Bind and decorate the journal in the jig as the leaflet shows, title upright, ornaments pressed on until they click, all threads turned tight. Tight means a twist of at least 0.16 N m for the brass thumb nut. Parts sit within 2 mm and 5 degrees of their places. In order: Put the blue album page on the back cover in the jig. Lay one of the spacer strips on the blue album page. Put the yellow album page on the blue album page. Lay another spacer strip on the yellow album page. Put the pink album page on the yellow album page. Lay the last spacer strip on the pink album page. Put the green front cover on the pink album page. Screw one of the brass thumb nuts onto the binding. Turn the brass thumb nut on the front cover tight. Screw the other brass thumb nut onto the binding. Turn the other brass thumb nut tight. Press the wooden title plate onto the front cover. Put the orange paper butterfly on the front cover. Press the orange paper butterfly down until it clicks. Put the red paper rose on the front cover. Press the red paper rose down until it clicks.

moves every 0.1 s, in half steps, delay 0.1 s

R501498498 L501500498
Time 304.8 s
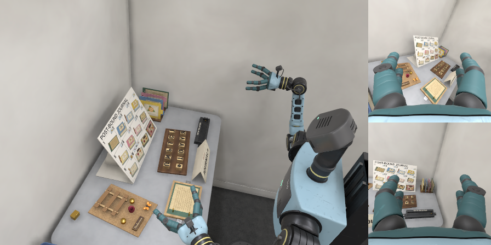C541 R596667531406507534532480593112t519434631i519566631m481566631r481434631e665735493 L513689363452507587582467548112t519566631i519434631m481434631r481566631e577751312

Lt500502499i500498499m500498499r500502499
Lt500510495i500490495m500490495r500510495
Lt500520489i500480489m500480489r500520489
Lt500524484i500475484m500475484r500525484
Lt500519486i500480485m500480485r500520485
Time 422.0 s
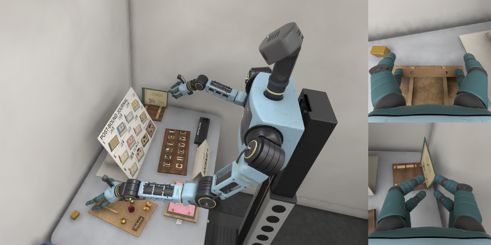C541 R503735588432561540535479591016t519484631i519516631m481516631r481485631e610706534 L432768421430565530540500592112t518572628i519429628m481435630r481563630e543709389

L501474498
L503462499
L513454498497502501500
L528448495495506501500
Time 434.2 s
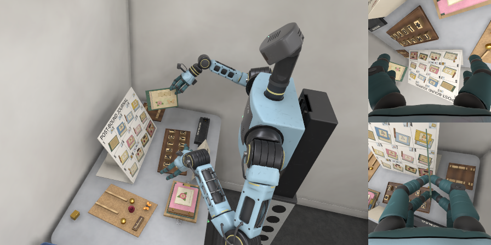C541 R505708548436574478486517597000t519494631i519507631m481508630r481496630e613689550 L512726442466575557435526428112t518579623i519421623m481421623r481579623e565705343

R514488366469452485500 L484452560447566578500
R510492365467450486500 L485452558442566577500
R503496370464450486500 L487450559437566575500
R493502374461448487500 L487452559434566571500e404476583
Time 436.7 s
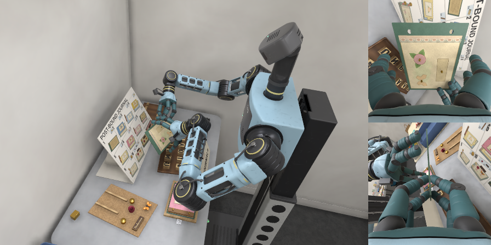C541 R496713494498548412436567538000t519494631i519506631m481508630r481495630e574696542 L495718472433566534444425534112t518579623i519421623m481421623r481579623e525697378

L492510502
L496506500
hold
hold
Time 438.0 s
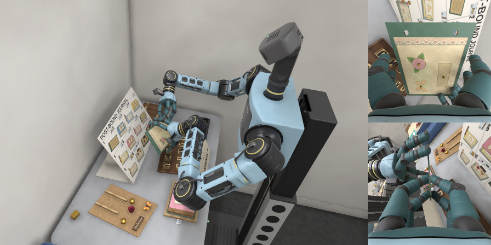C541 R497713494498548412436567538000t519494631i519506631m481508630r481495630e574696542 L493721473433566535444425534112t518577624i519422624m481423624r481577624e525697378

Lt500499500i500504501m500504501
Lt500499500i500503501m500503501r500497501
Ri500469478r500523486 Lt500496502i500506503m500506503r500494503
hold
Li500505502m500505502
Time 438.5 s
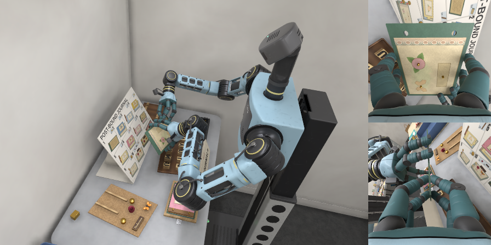C541 R497713494498548412436567538000t519494631i519506631m481508630r481495630e574696542 L493721472433566535444425534112t518570628i519431629m481431629r481571628e525697378

Lr500494502
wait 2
Li500504502
Rt500510495i500483491m500484492r500512494
Rt500501500i500500499m500501500r500501500
Rt500498500i500502500m500502500r500498500
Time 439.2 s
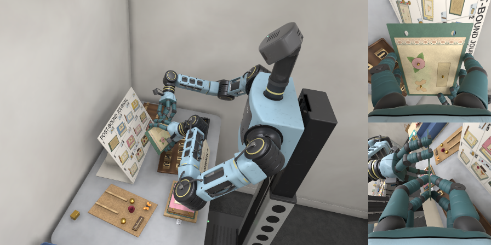C541 R497713494498548412436567538000t519494631i519507631m481508630r481495630e574696542 L493721472433566535444425534112t518570629i519431629m481431629r481570629e525697378

Rt500496500i500504500m500504500r500496500
Rt500491500i500508500m500507500r500491500
Rt500492500i500508499m500508500r500490500
Ri500505500m500504501r500493501
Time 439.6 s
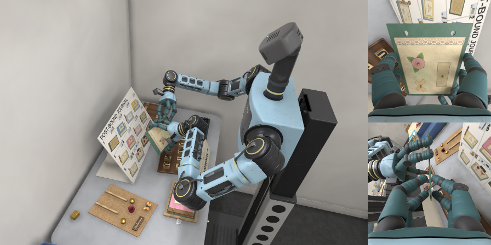C541 R497713494498548412436567538009t519487631i519513631m481514631r481489630e574696542 L493721472433566535444425534112t518569629i519431629m481431629r481570629e525697378

Rt500498500m500501500
R501498498
R502498501
R501492510
R502486522
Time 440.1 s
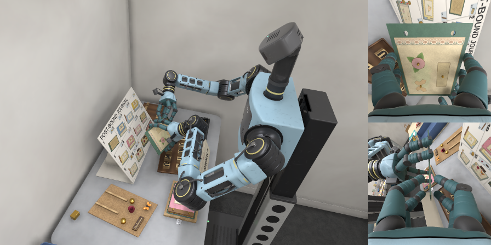C541 R496713495498548412436567538016t519484631i519516631m481516631r481484631e574696542 L493721472433566535444425534112t518569629i519431629m481431629r481570629e525697378

R502480533
R503476543502502501500 L503498495
R503478543507508504500 L508500486501498498500
R502488529516516509500 L519500471504498493500
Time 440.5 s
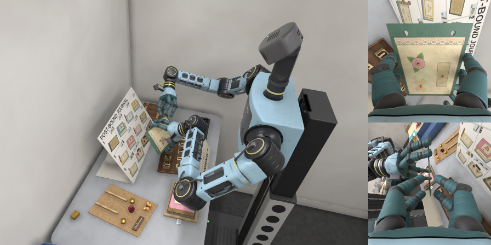C541 R496709501497548412436566539016t519484631i519516631m481516631r481484631e574695544 L493721472433566535444425534112t518569629i519431629m481431629r481570629e525697378

R499504506524528514500 L531506449506498485500
R498520483533538519500 L543514425508498477500
R495530468539546525500 L551524410508496470500
R496538459542550526500 L556534401505494464500
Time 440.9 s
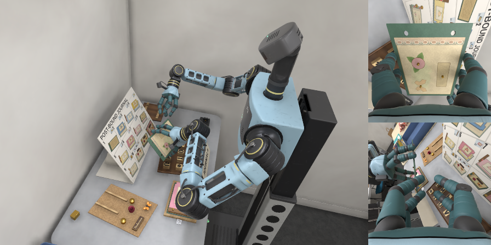C541 R495711502478560423440554559016t519484631i519516631m481516631r481484631e581694547 L499722463439571536436429531112t518569629i519431629m481431629r481570629e527697370

R494544453541550528500e560516495 L559546400500492459500
R493548448541552528500e544528479 L558554402494490458500
R488556440539550529500e530546455 L556562405489488455500
R484566431536550530500 L552568408483486453500
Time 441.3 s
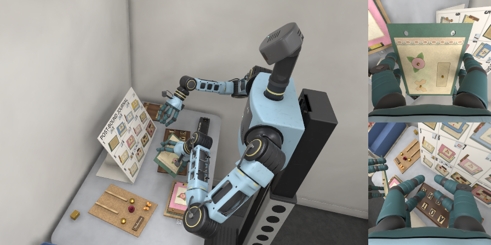C541 R493720495449571452455526586016t519484631i519516631m481516631r481484631e592696547 L509731446456583534420446527112t518569629i519431629m481431629r481570629e533697354

R481574425533544528500 L550574411477484452500
R480578422526538524500 L549578415472484452500
R483570428520528518500 L546582423471484454500
R487558442511518513500 L542584430469484457500
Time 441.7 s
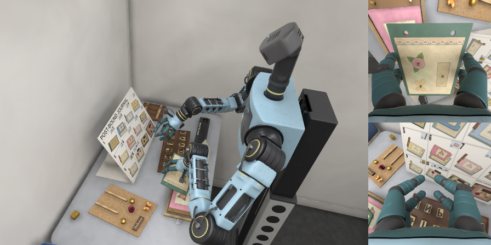C541 R489733484429568479476505597016t519484631i519516631m481516631r481484631e594708533 L518744431478596519407474524112t518569629i519431629m481431629r481570629e538695345

R492540461 L536582440472488464500
R497522480 L528574454478490474500m500506503
L519562471485494482500
L511550485
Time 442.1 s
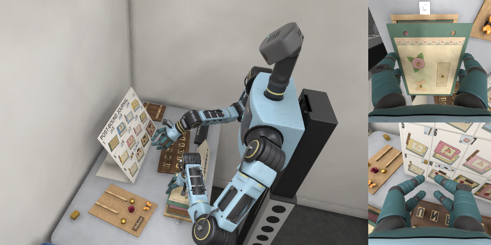C541 R487739477425565486482500598016t519484631i519516631m481516631r481484631e595713522 L524758421498600503402497519112t518569629i519431629m481431629r481570629e540696344

L506538494
L504526498
L503516499e508508502
hold
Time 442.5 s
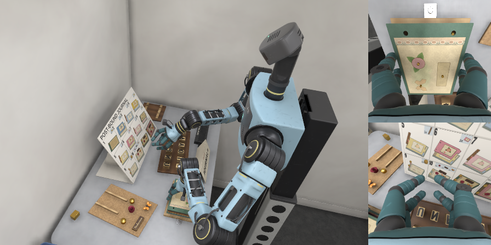C541 R487739477425565486482500598016t519484631i519516631m481516631r481484631e595713522 L525765420501600501402500519112t518569629i519431629m481431630r481570629e541697346

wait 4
L502498501
R502500501 L501498503
hold
hold
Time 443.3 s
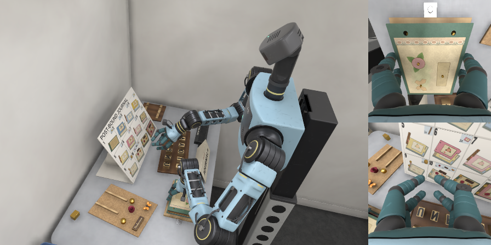C541 R487739477425565486482500598016t519484631i519516631m481516631r481484631e595713522 L525765420500600501402500519112t518569629i519431629m481431630r481570629e542698346

hold
L502498501
L502496501498500499500
L501496503
L501496503
hold
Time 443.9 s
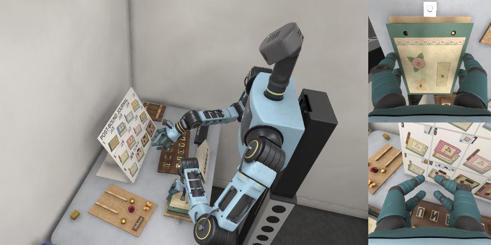C541 R487739478425565486482500598016t519484631i519516631m481516631r481484631e595713522 L525765420501600500402501519112t518569629i519431629m481431630r481570629e542698347

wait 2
L501498498
hold
L501500498
L502504501
L502510501
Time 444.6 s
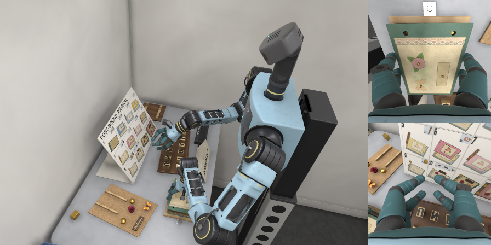C541 R487739478425565486482500598016t519484631i519516631m481516631r481484631e595713522 L524765420501600500402501519112t518569629i519431629m481431630r481570629e542698347

L502512501
L502512501
L502508501
hold
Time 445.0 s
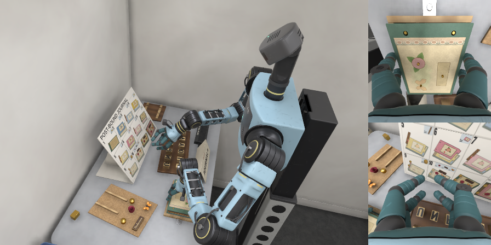C541 R487739478425565486482500598016t519484631i519516631m481516631r481484631e595713522 L524767420501600500402501519112t518569629i519431629m481431630r481570629e542699347

L500502500
L499502497i500503501m500505501r500494502
L502500497
L505500496
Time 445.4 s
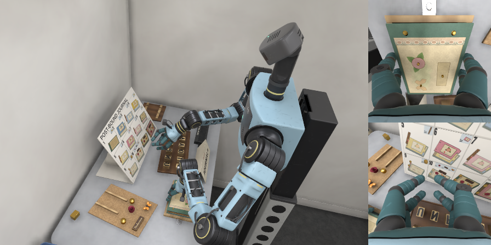C541 R487739478425565486482500598016t519484631i519516631m481516631r481484631e595713522 L524767420501600500402501519112t518569629i519431629m481431630r481569629e542699347

L507500499
L505500503
L501500505
L498500503
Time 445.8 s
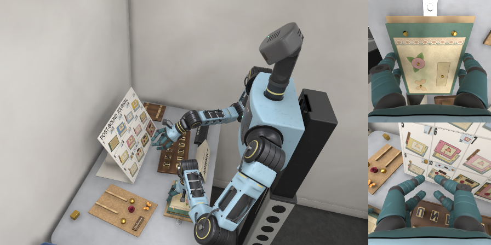C541 R487739478425565486482500598016t519484631i519516631m481516631r481484631e595713522 L525768420501600500402501519112t518569629i519430629m481431629r481569629e542699347

L496500500
L498500496
L501500494
L504500498i500505502m500506503r500495502
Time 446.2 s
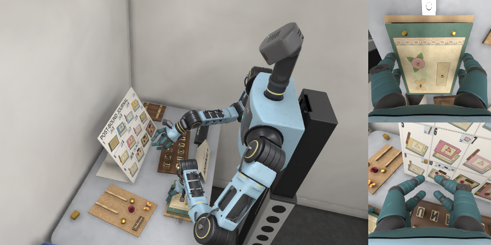C541 R487739478425565486482500598016t519484631i519516631m481516631r481484631e595713522 L524768420501600500402501519112t518569629i519430629m481431629r481569629e542699347

L504500500
L503500502
hold
hold
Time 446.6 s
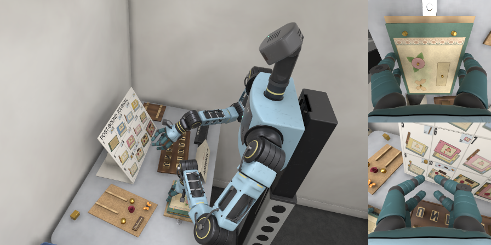C541 R487739478425565486482500598016t519484631i519516631m481516631r481484631e595713522 L524768420501600500402501519112t518569629i519430629m481431629r481569629e542699347

Lt500498501i500503502m500505502r500496502
Lt500499500i500501500m500502500r500499500
Lt500501499i500499499m500499499r500501499
Lt500503498i500497498m500497498r500503498
Lt500505497i500495497m500495497r500505497
Lt500507496i500494497m500493496r500508496
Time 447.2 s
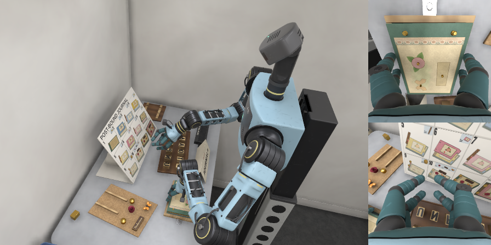C541 R487739478425565486482500598016t519484631i519516631m481516631r481484631e595713522 L524768420501600500402501519112t518571628i519429628m481429628r481571627e542699347

Li500495497r500505498
Lr500503499
Lr500501499
Li500499499
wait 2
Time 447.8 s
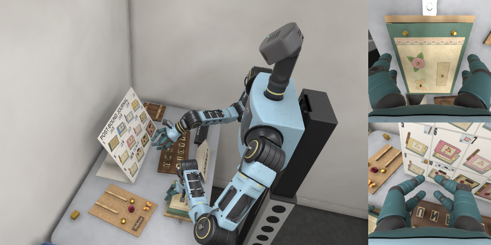C541 R487739478425565486482500598016t519484631i519516631m481516631r481484631e595713522 L524768420501600500402501519112t518577624i519423624m481423625r481577624e542699347

L502490501
L502476501
L502458501
L503446499
L501448498
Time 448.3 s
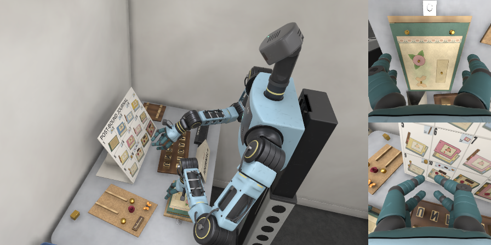C541 R487739478425565486482500598016t519484631i519516631m481516631r481484631e595713522 L524765420501600500402501519112t518577624i519423624m481423625r481577624e541698347

L500460500
L500476500
hold
hold
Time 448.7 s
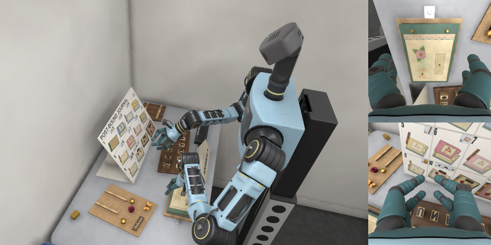C541 R487739478425565486482500598016t519484631i519516631m481516631r481484631e595713522 L524757420501600500402501519112t518577624i519423624m481423625r481577624e540697346

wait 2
Lt500499501i500501501m500501501r500499501
Lt500495503i500505503m500505503r500495503
Lt500491506i500509506m500508506r500491506
Lt500491506i500510506m500510506r500490506
Lt500493504
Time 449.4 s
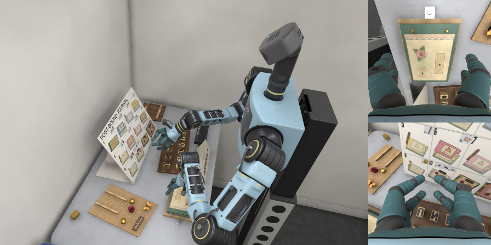C541 R487739478425565486482500598016t519484631i519516631m481516631r481484631e595713522 L524757420501600500402501519112t518573627i519426626m481427627r481573627e540697346

hold
hold
hold
L497500498501490503500t500494500i500507500m500506500r500493500
L490500494503474506500t500488500i500513500m500512500r500487500
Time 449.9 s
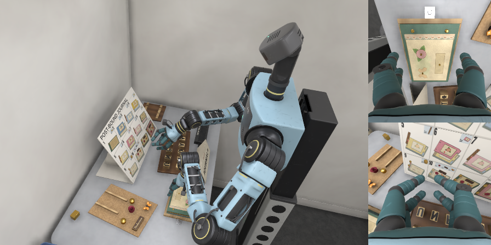C541 R487739478425565486482500598016t519484631i519516631m481516631r481484631e595713522 L524757420501600500402501519112t518566631i519434631m481434631r481566631e540697346

L481500489507450511500i500512500r500488500
L470498483511430513500t500490500i500512500m500511500r500488500
L464498479513412517500t500489500i500512500m500511500r500488500
L457498475515400518500t500489500i500512500m500511500r500488500
